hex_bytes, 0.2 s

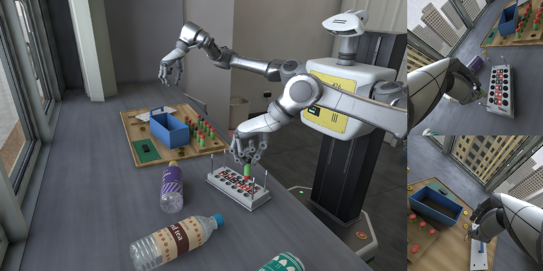R -139 316 1197, 0 100 0, -88 0 -48, 22, tips 15 31 134, 26 69 135, 7 69 135, -11 43 72. L 122 379 636, -1 100 0, 97 0 -24, 9, tips 17 -38 134, 27 -63 136, 7 -64 135, -11 -47 60. Base. Camera 521, 0 43 90, 100 0 0

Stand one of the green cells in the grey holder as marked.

800800800800800800CA78008008008008008008008008008008008007C181F964800802813FFF800800800800800800800800800800800800800800800
